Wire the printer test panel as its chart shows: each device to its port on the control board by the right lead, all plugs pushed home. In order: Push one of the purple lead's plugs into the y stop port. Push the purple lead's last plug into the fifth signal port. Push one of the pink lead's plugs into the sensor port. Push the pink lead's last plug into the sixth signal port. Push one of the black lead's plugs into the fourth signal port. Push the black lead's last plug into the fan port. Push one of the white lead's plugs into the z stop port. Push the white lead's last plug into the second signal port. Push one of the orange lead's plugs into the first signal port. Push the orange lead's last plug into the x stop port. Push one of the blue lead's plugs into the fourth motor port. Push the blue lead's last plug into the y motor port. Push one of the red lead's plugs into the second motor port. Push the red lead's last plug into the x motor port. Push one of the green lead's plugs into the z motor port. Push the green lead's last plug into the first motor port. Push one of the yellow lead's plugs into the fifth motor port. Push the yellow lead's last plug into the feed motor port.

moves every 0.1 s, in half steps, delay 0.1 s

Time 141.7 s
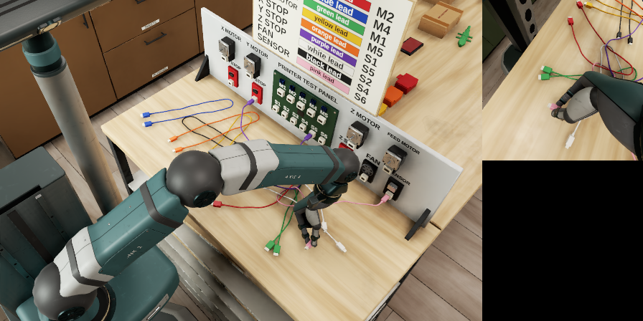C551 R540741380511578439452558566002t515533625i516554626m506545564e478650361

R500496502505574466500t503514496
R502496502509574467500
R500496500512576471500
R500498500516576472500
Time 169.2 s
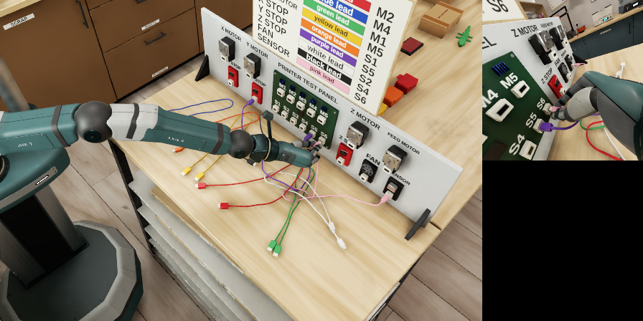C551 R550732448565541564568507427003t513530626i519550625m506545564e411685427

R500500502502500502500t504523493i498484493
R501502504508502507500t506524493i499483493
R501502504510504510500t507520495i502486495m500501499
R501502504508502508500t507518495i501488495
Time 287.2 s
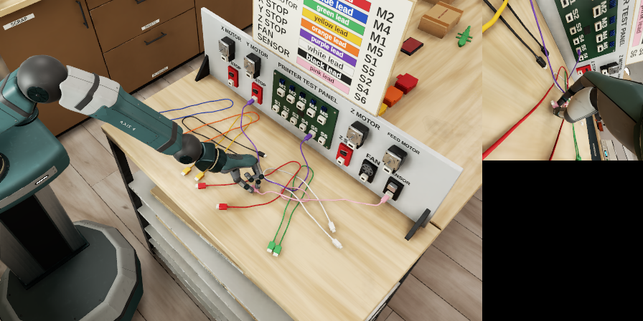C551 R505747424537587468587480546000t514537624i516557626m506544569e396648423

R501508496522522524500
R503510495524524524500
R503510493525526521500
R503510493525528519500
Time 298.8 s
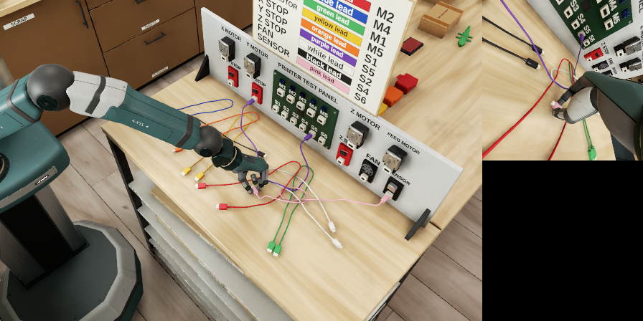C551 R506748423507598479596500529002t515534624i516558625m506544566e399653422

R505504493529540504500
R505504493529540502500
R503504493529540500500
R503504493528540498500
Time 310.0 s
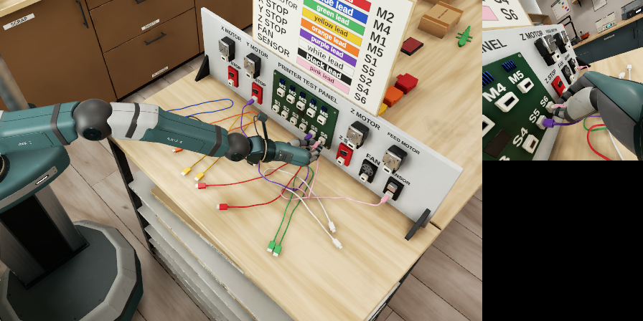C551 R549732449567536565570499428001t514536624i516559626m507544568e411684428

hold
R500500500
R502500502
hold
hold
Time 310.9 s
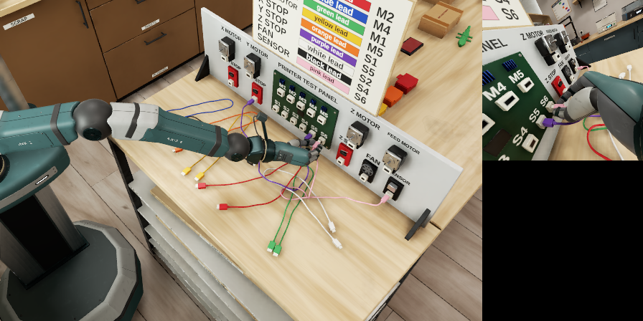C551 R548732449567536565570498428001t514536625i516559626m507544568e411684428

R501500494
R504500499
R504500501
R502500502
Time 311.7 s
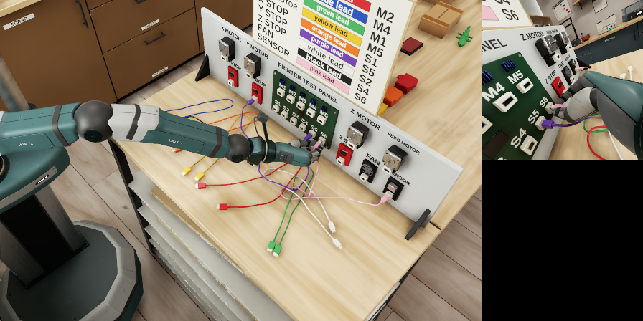C551 R549732449568536564570497428001t514536624i516558626m507544567e411685428

R500498502
hold
hold
R502500502
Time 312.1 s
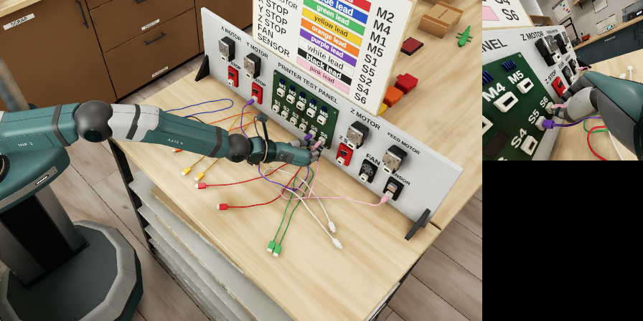C551 R549732449568536564570497428001t514536624i516558626m507544567e411685428

hold
Rt502507498i501493498m500500499
Rt502508498i501492497m500500498
Rt502509498i501491497
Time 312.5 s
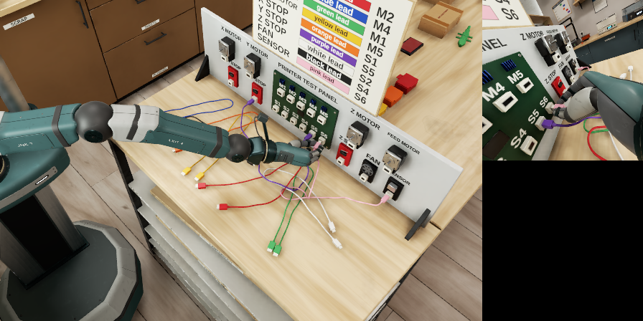C551 R549732449568536564570497428000t514536624i516558626m507544566e411685428

R500498500t502511497i502489496m500501498
R497498497498500498500t502513496i502488496m500501498
R495500495
R497504495t502511497i502490497m500500498
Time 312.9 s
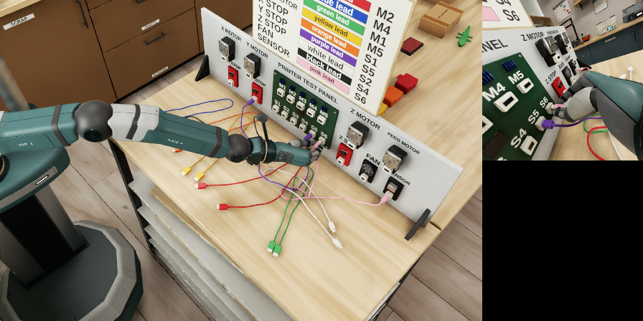C551 R549732449568536564570497428001t514536624i516558625m507545564e411685428

Rt502507498i501493498
R502502500t502506498i501494498m500499501
R502500502t501506498
R503500503m500499502
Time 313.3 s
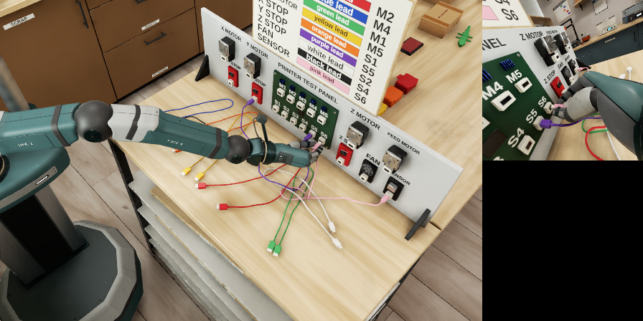C551 R549733448568536564570496428001t515535624i516558626m507545563e411685428

Rm500500502
hold
R502500500
hold
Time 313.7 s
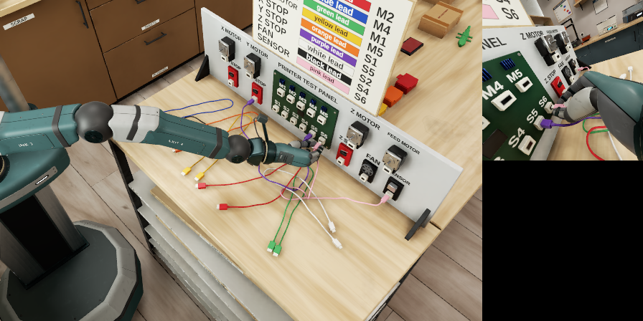C551 R549733449568536564570496428001t514536624i516558626m507544566e411686428

hold
hold
R500498502505502505500t502507498i501493498
R501498504512504510500
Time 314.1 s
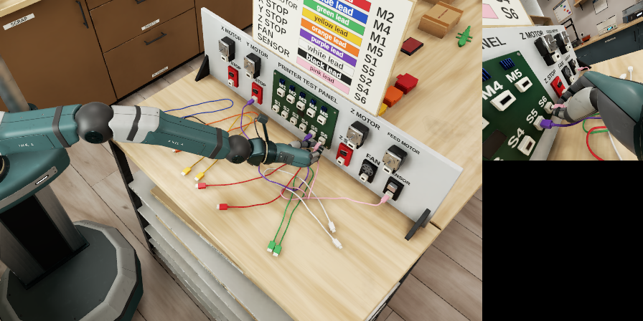C551 R549733449568536564570497428001t514535624i516558626m507544566e411686428

R503498505510502510500t502508498i501492498m500500499
R503498505505502505500t501510497i501490497m500500498
R504500507503500503500t502511497i502489496
R506500507503500503500t502513496i502488495
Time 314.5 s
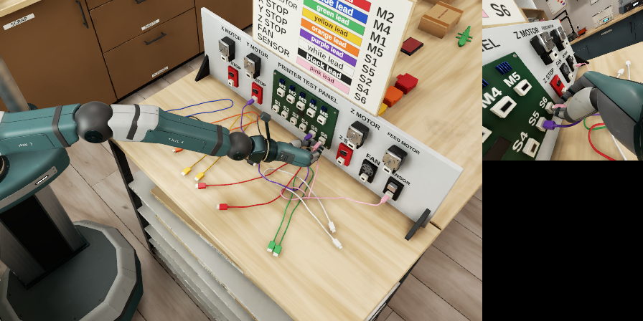C551 R550732449567536565568505427000t514536624i516558626m507544565e411686428

R506500509t503514496i502486495m500501499
R506498509502500502500t503515495i502485495
R504498509502500502500
R506498509502500502500
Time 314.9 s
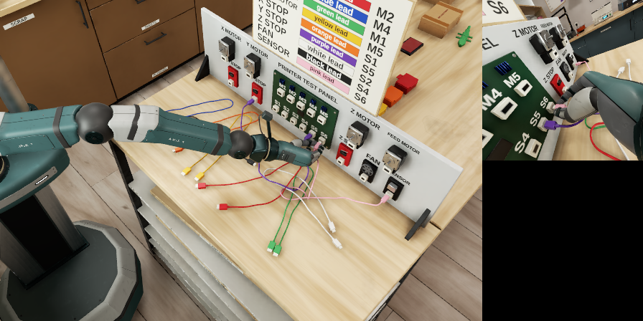C551 R550732450566536566568508427000t512537624i516558626m507545563e411687428

hold
hold
hold
R503498505500500498500
R501496504497498497500t505513496i502486495
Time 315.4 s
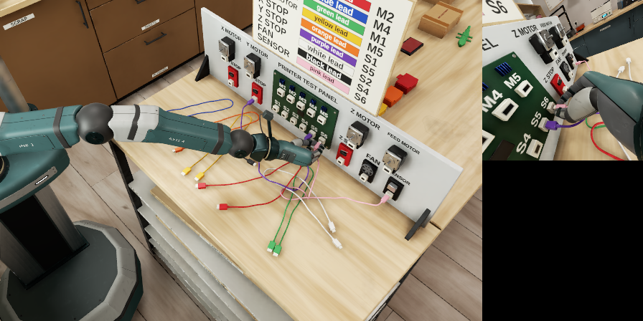C551 R550732450566536566568509427000t511537624i516558626m507545563e411687428

R500494502
R500492500497498497500
Rt505512496i503487495
Ri502487495
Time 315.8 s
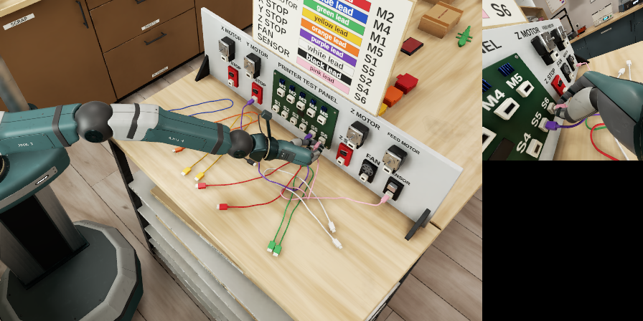C551 R550732450566536566568507427000t511537624i516558626m507545563e411686428

hold
Rt505512497
hold
hold
R501498506502500500500t505519493i503480492
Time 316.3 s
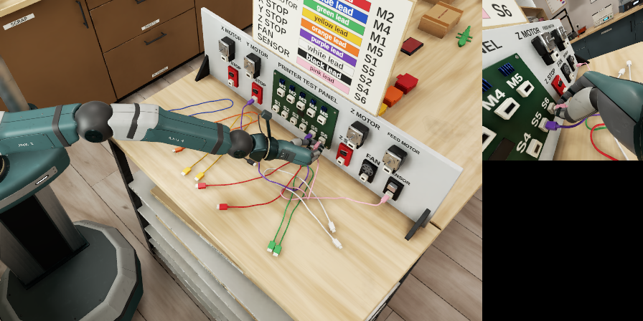C551 R550732450566536565568506427000t512537624i516558626m507545563e411686428

R502498508502500502500t506527488i505473487
R502498508502500502500t507528488i506472487
R502498510502500502500i506472486
R503498512502500502500
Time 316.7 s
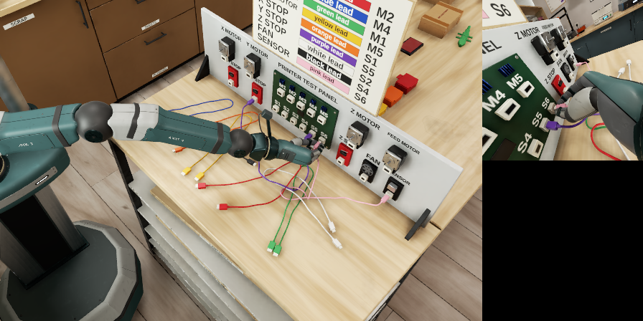C551 R550731450566536566568508427000t511538623i516558626m507545563e411686428

R503498514502500502500
R501498516502500502500
R502498518502500502500
R502498520502498502500
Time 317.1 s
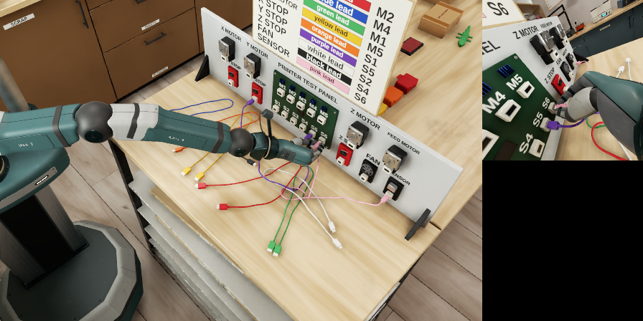C551 R550731450566536566568510427000t510538623i516558626m507545563e411686428

R503500522502498502500
R503500524502498502500
R505500523502498502500
R505500523502498502500
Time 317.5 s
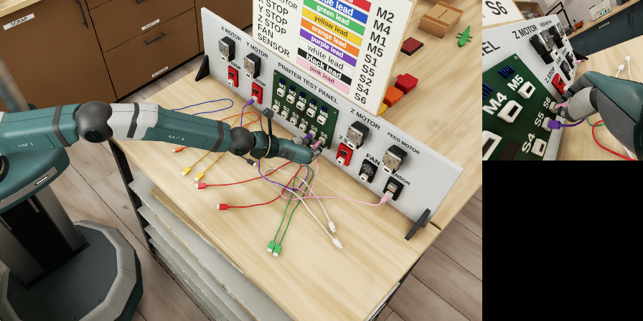C551 R550731451566536566567512427000t510540623i516559626m507546563e411686429

R505502523
R505502523
hold
hold
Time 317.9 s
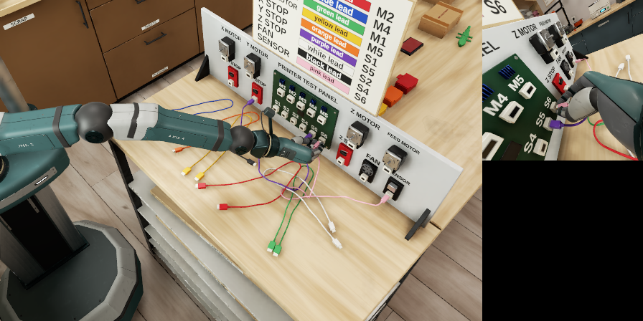C551 R550731451565536567567514427000t509541623i515560626m507546564e411687429

hold
R501504516495496495500t508521491i505472488m500500499
R499504506490496490500t508517493i504476490
R498504502489496488500t508514495i504479492
R498502500490496490500t506512496i501481493
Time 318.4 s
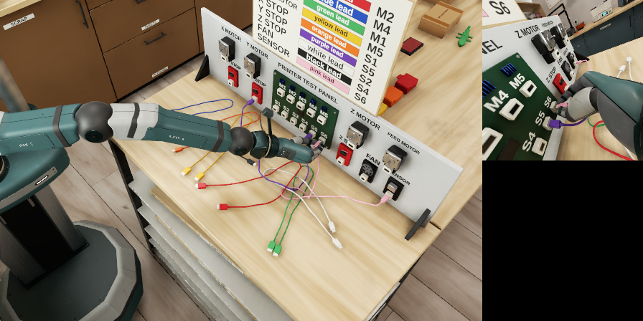C551 R550731451566536566568509427000t510541623i518560626m507546563e411686429

Rt505510497i498483494
R500500502t504509497i499484494
R500502502500500498500i501485495
R500502502t504509497i501486495
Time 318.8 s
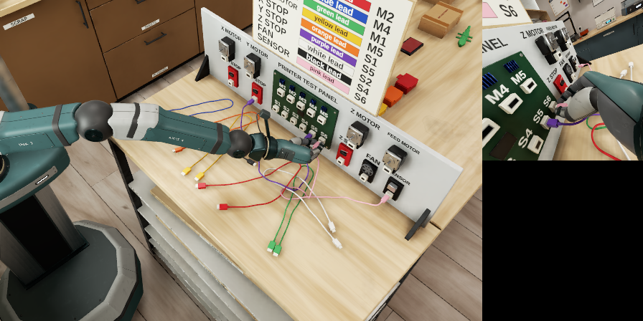C551 R550732451566536565569503428000t512539624i517560626m507546563e411685429

Ri502487496
Rt504509497
Rt504506498i501490497
R500500502t504504499i501493498m500499502
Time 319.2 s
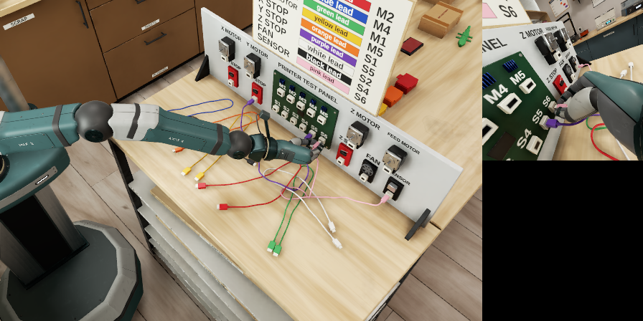C551 R550732451567536565569502428000t512538624i516559626m507546563e411686428

R498500502i500494498m499499503
R488496492498500500500m499499504
R475494479494502501500t502505499
R462492467494502501500
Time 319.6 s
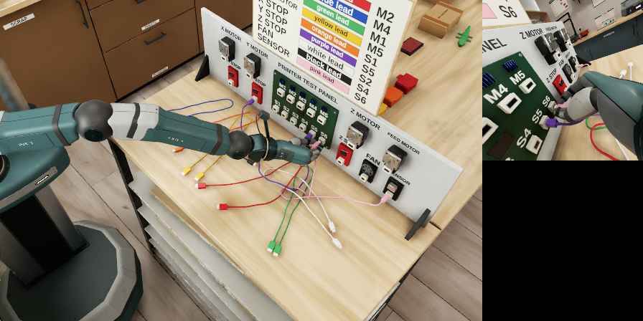C551 R549732450567536565569502428001t514536624i516559626m506544565e411684428

R453494463493502504500
R438498460491502506500
R423502455492502508500t502507498i501493498
R414504453492504510500i501492498
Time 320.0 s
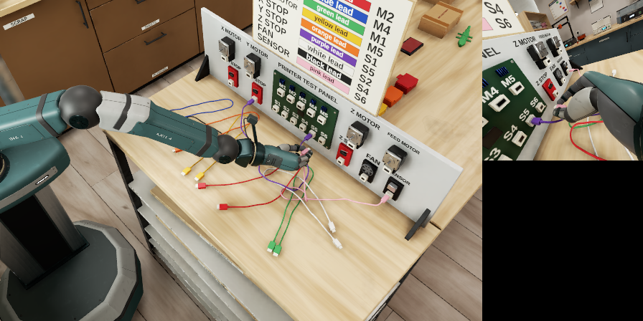C551 R541731443567540563568500427001t514536624i516559626m506544567e407669425

R410508452490504512500t502508498i501491497m500500499
R410516454489502515500t502509498m500500498
R412524454489502515500i502490497m500500497
R417528457489502515500
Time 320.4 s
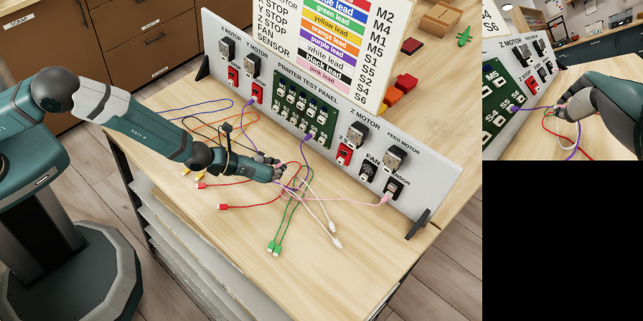C551 R521733431565550557566499425001t514536624i516558626m506544566e399653421

R426532463489500515500m500501498
R447532475490500512500
R468532484493500508500
R486534493t503508498i501491497
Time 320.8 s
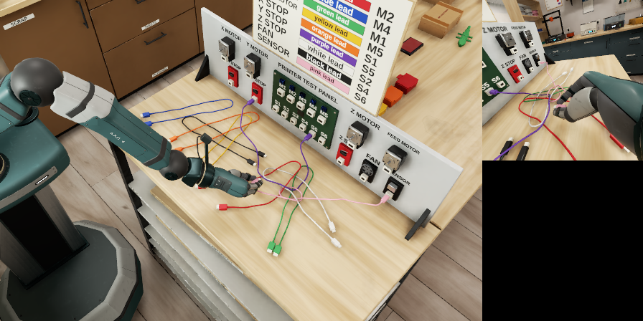C551 R506740423561560553566500425001t513536625i516558626m506545563e394646418

R496534499498500502500t502505499i500494498m500499501
R500532502m500499503
R500528502
R500518500m500499503
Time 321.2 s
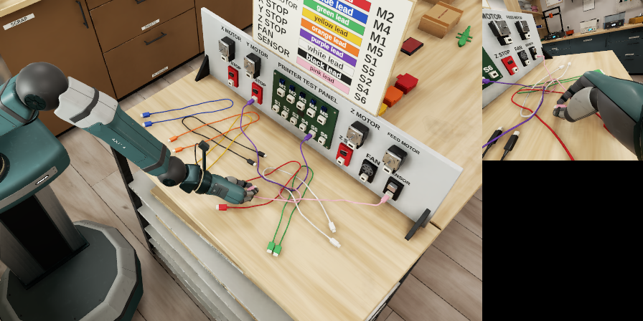C551 R504747423559561552566500425001t513536625i516558626m506545564e396649418

hold
hold
R502506500492496508500t498506498i501492498
R504506501483490518500m500501500
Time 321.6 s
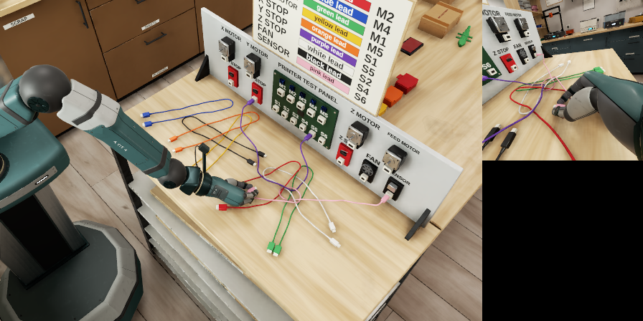C551 R504748423559561552566500425000t516536625i516559626m506544567e397650418

R504506501477484525500t497506498m500501499
R504504501473480528500
R504506501471476527500
R504506501471474527500t497506498i501494498
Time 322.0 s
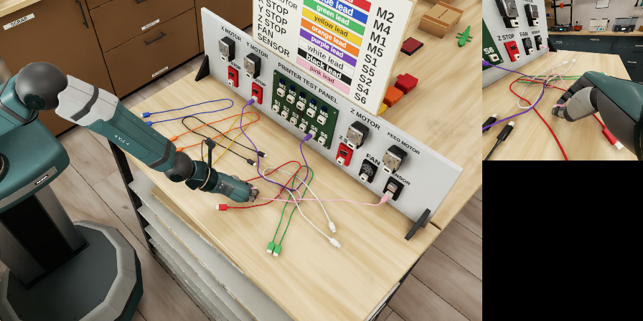C551 R504748423544576547574499432001t517536625i516558626m506544566e396648418

R502506502471470525500m500500501
R502508502470468521500t499506498
R503508503471468519500
R503508503471466517500
